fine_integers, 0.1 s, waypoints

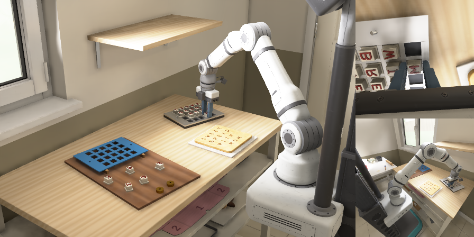R 598 -275 31, 0 0 -100, -94 34 0, 29. Base. Camera -370 1370 834, 52 -76 -40, -82 -57 0
59759,-27506,3077,-18013,25733,-26,2875,0,0,0

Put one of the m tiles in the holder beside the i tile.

59810,-27577,3130,-18046,25673,-51,2875,-1,1,0
